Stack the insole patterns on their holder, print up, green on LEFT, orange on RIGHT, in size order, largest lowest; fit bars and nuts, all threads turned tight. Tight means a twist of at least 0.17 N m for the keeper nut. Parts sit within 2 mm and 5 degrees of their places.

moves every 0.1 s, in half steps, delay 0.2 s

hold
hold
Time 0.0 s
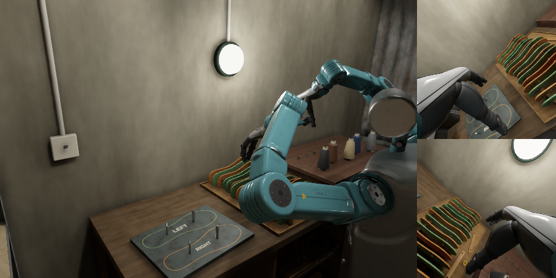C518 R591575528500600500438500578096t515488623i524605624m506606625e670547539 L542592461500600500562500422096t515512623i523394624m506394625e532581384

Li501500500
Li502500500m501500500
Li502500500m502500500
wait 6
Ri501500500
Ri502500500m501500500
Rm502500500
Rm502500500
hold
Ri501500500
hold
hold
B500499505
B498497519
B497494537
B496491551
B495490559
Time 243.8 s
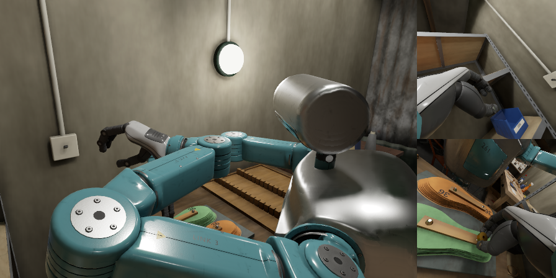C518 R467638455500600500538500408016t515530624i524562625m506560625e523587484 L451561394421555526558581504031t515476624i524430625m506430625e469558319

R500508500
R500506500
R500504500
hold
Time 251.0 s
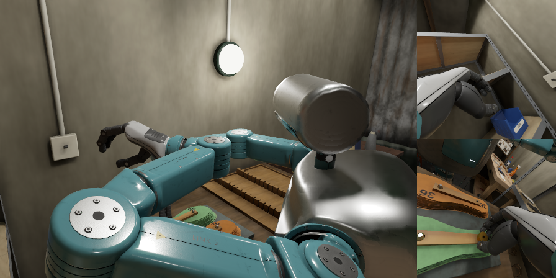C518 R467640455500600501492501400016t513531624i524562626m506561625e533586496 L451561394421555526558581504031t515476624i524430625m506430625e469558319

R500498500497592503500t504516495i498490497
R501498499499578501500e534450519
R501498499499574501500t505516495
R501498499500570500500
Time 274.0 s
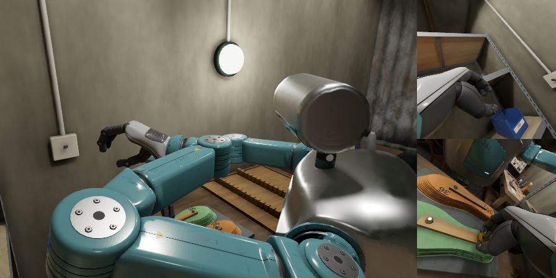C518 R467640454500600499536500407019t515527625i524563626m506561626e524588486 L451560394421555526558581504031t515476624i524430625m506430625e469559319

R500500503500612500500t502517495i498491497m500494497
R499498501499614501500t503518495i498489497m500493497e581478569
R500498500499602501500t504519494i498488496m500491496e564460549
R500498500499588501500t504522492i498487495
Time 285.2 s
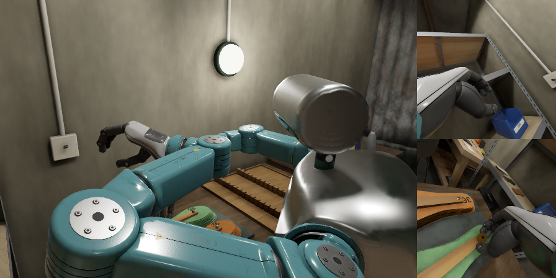C518 R467640455500600500461500408021t515525624i524562626m506561626e540585502 L451560394421555526558581504031t515476624i524430625m506430625e468559319

R499500501500540500500t502521493i498490496m499490495
R499500501500560500500t502521493i498489496m499489495
R500500500500574500500t503520494i498488496m500490496
R499500501500576500500
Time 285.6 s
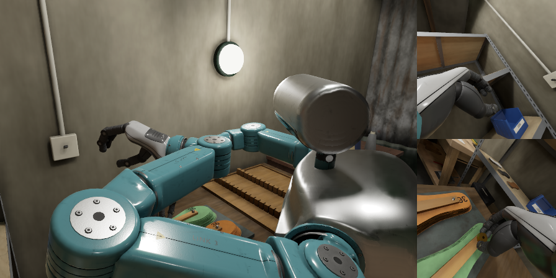C518 R467640455500600500440500420015t514530623i524561625m506560624e545582504 L451560394421555526558581504031t515476624i524430625m506430625e468559319

R499500501500574500500t507519494e512482505
R499500501500576500500e503520503
R499500501500588500500e490544496
R497500503500592500500
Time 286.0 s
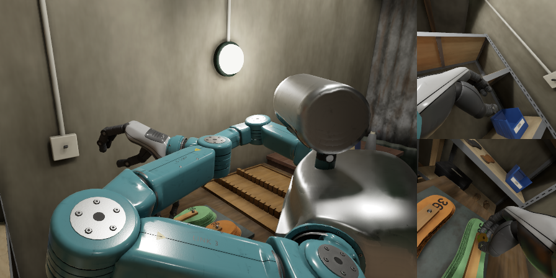C518 R467640455500600500407501462014t511531623i524560625m506561625e547580506 L451560394421555526558581504031t515476624i524430625m506430625e469559319

R497500503500562503500
R497500503500526503500t508520493
hold
hold
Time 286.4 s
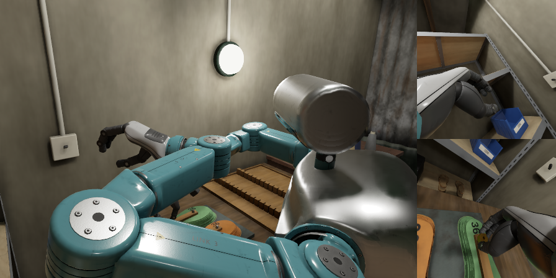C518 R467640455499600500401499512015t511530623i524559625m506561625e543584504 L451560394421555526558581504031t515476624i524430625m506430625e468559319

R500500503501544499500t510521493
R500500503500586497500
R499500501500606500500e431504445
R500500503500602500500
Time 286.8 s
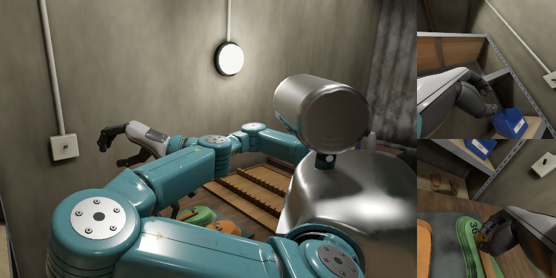C518 R467640455500600500406500533015t513530623i524560625m506561625e538585500 L451560394421555526558581504031t515476625i524430625m506430625e468559319

R500500503501566501500
hold
R499500499500504500500
hold
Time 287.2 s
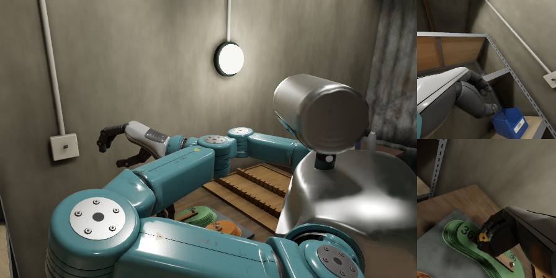C518 R467640455499600500439499579015t513530624i524560625m506560625e529586492 L451561394421555526558581504031t515476624i524430625m506430625e468559319

R499500499500506500500
R499500499499542499500e474488469
R499502499499582499500t510522492e451464438
R497502497500602500500e444446421
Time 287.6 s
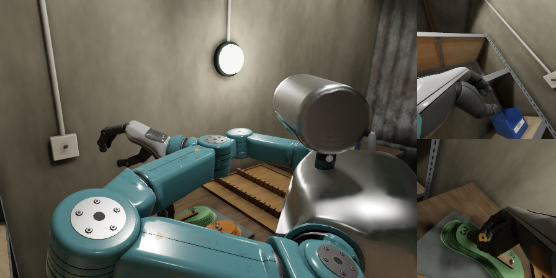C518 R467640455499600500444500583015t513530624i524560625m506560625e527585489 L451560394421555526558581504031t515476624i524430625m506430625e468559319

R496500496500600500500e450446418
R494498498500566500500t514521493i497488496m500493497
hold
hold
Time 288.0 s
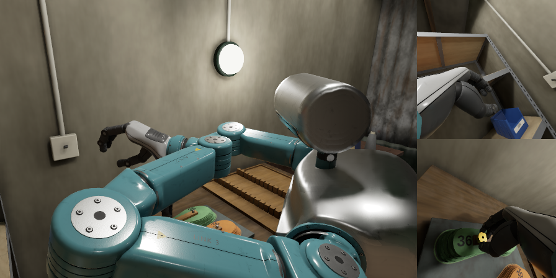C518 R467640455500600500507500600014t510531623i524561625m506559624e518576476 L451560394421555526558581504031t515476624i524430625m506430625e469559319

hold
Rt504516495i498491497m500493497
R497500500500496500500t501505499i499497499m500497499
R497500500500492500500t499499500i500501500m500501500
R497500500499492501500t500499500i500501500
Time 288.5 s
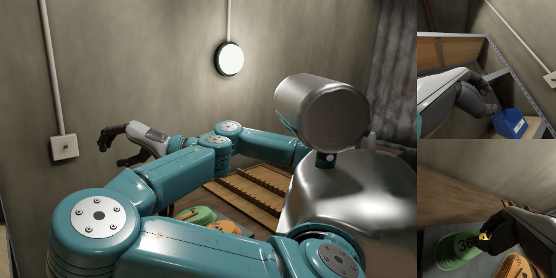C518 R467640455500600501512499599015t518530624i524561625m506560625e517577475 L451560394421555526558581504031t515476625i524430625m506430625e469559319

R499500499497490500500t500499500i500502500m500502500
R499500499499482499500t500498500i500502500m500502500e505484507
R499500499500450500500t500496500i500506500m500506500e517460520
R500502500500416500500t499496500m500506500
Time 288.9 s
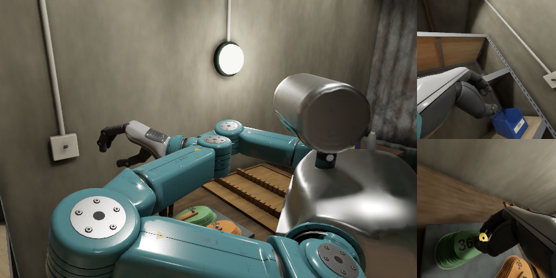C518 R467640455500600500505500600020t518528624i524563625m506563625e518575476 L451561394421555526558581504031t515476624i524430625m506430625e468559319

R501500501499398499500t498499500
R501500501499394499500m500501500
R500500500500394500500
R500500500499394501500e568498568
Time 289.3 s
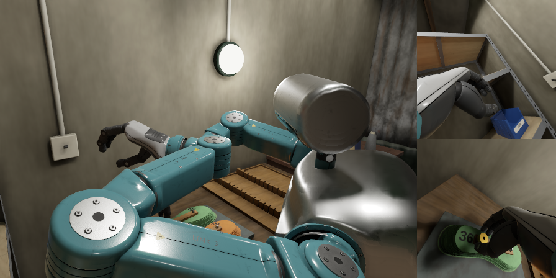C518 R467640455500600500447500585029t516524624i524568625m506569625e527569488 L451560394421555526558581504031t515476624i524430625m506430625e468559319

R500500500497394500500
R501500501499396499500e564500551
R501500501500406500500
R499500501499418501500e531494519
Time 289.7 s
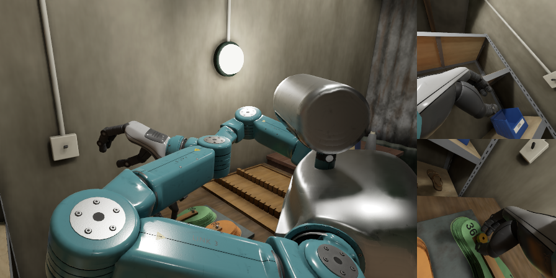C518 R467640455501600500403501522028t516525624i524568625m506568625e541569501 L451561394421555526558581504031t515476624i524430625m506430625e468559319

R499500501497426500500
R497500503497430500500
R496498502499432501500e503532508
R497500500500432500500e498564509
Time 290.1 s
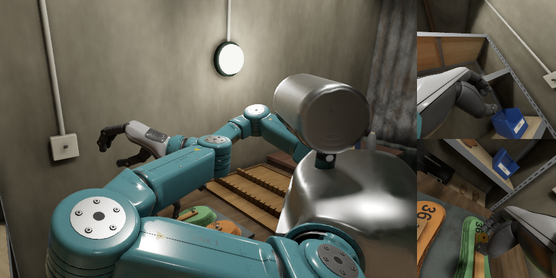C518 R467640455500600500407501463028t516525624i524568625m506568625e546569504 L451560394421555526558581504031t515476625i524430625m506430625e468559319

R500500500500424500500e490588502
R501502501500416500500e472582486
R501500499499434501500
R501500496499468501500
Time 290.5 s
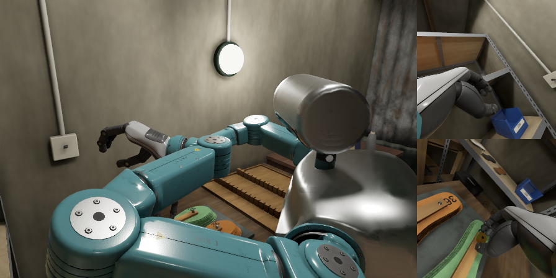C518 R467640455500600500438500421028t516525624i524568625m506568625e543584503 L451560394421555526558581504031t515476624i524430625m506430625e468559319

hold
hold
hold
hold
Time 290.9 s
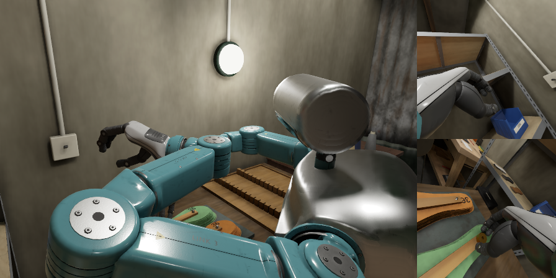C518 R467640455499600499457499410028t516525624i524568625m506568625e541587502 L451560394421555526558581504031t515476624i524430625m506430625e468559319

R500500500501494499500t499503500i500497500m501497500
R500500500500490500500t499504500i500495500m501495500
R499500501500498500500t500504500i500495500m500495500
R499500501500510500500t500499500i500495500m500495500
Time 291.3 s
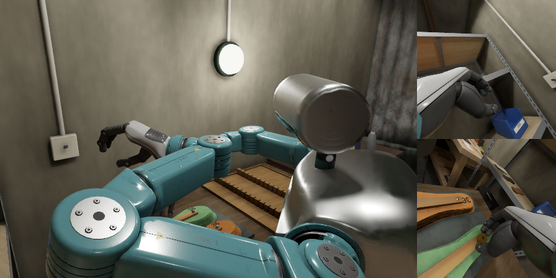C518 R467640455500600500460500408024t515527624i524566625m507566625e540587501 L451560394421555526558581504031t515476624i524430625m506430625e468559319

R500500500500520500500i500495500m500495500
R500500500500532500500i500494500m500495500
R501502501500552500500t500501500i500499500m500499500
R500502503500568500500t501510498i499496498m499496498
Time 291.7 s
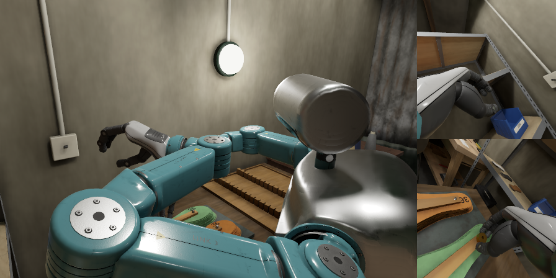C518 R467640455500600500448500415020t515526624i524561626m507561626e542586503 L451561394421555526558581504031t515476624i524430625m506430625e468559319

R500500503500576500500t502519495i498492497m499492496
R501500501500578500500t502523492i497488495m499488494
R500500500500576500500t503520494m500490495e507506504
R499500501500584500500t505513496i498491497m500492496e493542496
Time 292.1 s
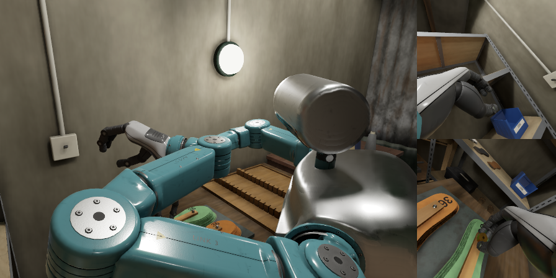C518 R467640455500600500412500452015t512530623i525560625m506560625e547580506 L451560394421555526558581504031t515476625i524430625m506430625e468559319

R500500503500596500500t508516496i498491497m500491496
R500498500501574501500t509518494i498490496m499490495
R500496497501534501500t510519494i497487495m499492496
R501498496t512519494m500494498
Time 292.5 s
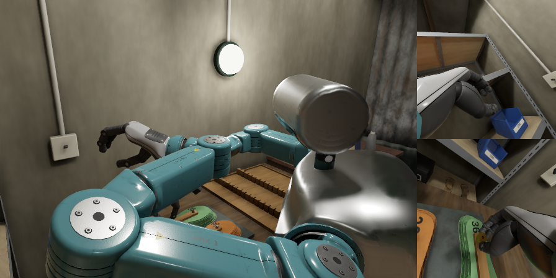C518 R467640456500600500400500509012t509531623i525561625m506557624e544586504 L451561395421555526558581504031t515476624i524430625m506430625e468559319

Rm500497499
Rt510517495i498488496m500498500
R501498490499498499500t504508498i499494498m500499499
R501498490499496499500t499500500i500501500m500500499
R501500490499492499500t500499500m500501500
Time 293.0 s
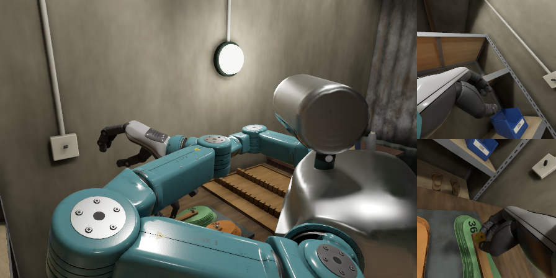C518 R467640456499600501401499513011t510531623i524561625m506555623e544586504 L451561395421555526558581504031t515476624i524430625m506430625e468559319

R501500493499490499500t501498500i500501500m500502500
R501500493499490499500t502498500i500502500m500502500
R501500496500488500500t502497500i500504500m500503500
R501500496500466500500t504496501i500505500m500509501
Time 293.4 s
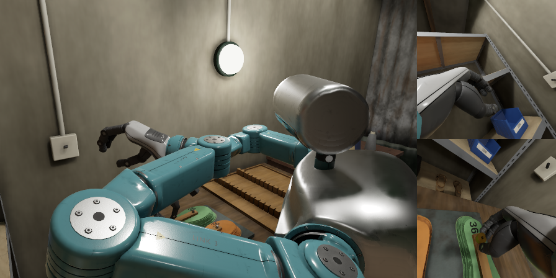C518 R466640455499600500400499508017t508528623i524563626m506558623e544586504 L451561394421555526558581504031t515476624i524430625m506430625e468559319

R503502497500434497500t506496501m500511502
R501502499499432499500m500511502e516488509
R499500501499462501500t503500500m500503501
Rt501502500
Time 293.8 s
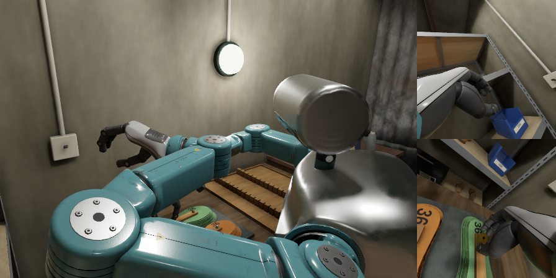C518 R467640455500600500404500471030t514524624i524568626m506569625e547585506 L451560394421555526558581504031t515476624i524430625m506430625e468559319

R500500500
Rt500501500
R500500500500496500500t500504500i499494500m501495500
R500500500500492500500t500504500
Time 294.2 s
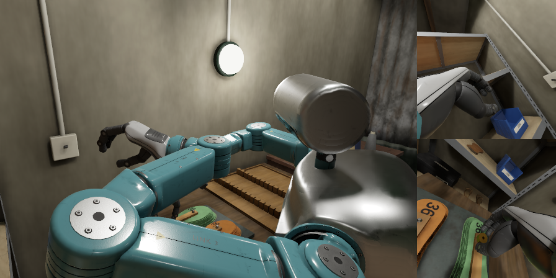C518 R467640455500600500406500467028t515525624i524568626m506569625e548585506 L451561394421555526558581504031t515476625i524430625m506430625e468559319

R500500500500494500500t500504500i500494500m500495500
R499498501500502500500t500499500i500494500m500495500
R499500501500514500500i500499500m500495500
R500500500500524500500m500495500
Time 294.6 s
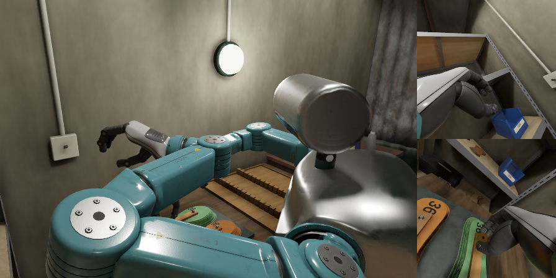C518 R467640455499600500407500464020t515527625i524562626m506563625e548585506 L451561394421555526558581504031t515476625i524430625m506430625e468559319

R501502499500540500500m500495500
R501500499501564499500t501512498i499492498m499495498
R501500499501582499500t502525492i498486495m499489494e465500479
R500500500500588500500t504535486i497481493m499483490
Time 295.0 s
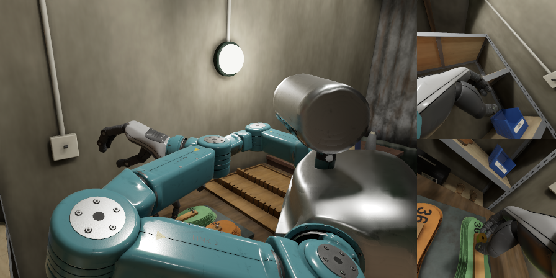C518 R467640455500600500400500493018t515527624i524561626m507561627e546585505 L451561394421555526558581504031t515476624i524430625m506430625e468559319

R500500500500590500500t505532486
R499500501500590500500t507528489i496485494m499485492e442502454
R501498501501574501500t511531487i495485494m497482491
R501498501501538501500t515531487i496485493
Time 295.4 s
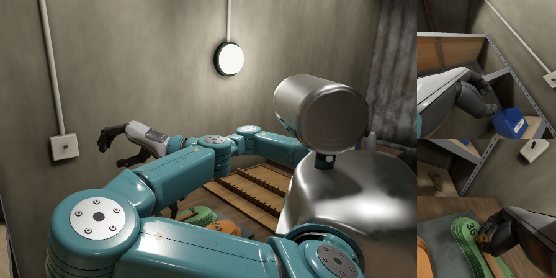C518 R466640455500600499417500555013t507531623i525557625m508560625e535586498 L451561394421555526558581504031t515476624i524430625m506430625e468559319

R501498499500512500500i497484493m499484492
Rt516530487i496482492m502490495
hold
R497498495499514499500i495480491
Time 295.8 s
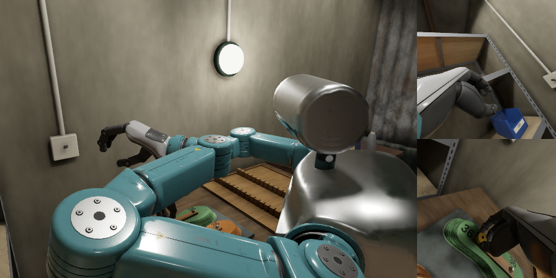C518 R467640456499600500428499569010t509532623i526559626m505555624e532586495 L451560395421555526558581504031t515476625i524430625m506430625e468559319

R495498493499546499500
R495498493500556500500
R495498493500534500500t516529487i492480491
hold
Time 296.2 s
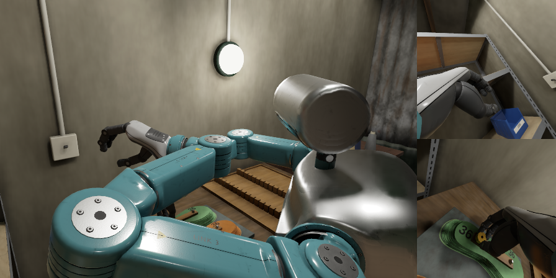C518 R467640456500600501448500585008t507533622i529557625m507555624e527588490 L451560395421555526558581504031t515476624i524430625m506430625e468559319

R495498493499502501500t520529487i491481491m499489494
hold
Rt522529487i492479490
Rt512517495i498487495m499495497 L488496505
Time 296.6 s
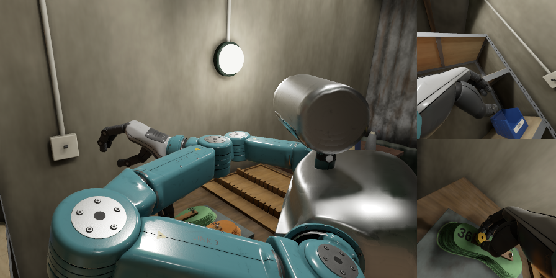C518 R468641456500600501453499588008t508534622i524559625m507554623e527588489 L451560395421555526558581504031t515476624i524430625m506430625e468559319

Rt499502499i503497499m500501500 L466488518
Rt498499500i505500500m500503501 L440472535501502499500e500494503
Rt499498500i502501500m500503501 L417454552503504500500e502488513
Rt501498500i501501500m500502500 L417438549501506501500e502488515
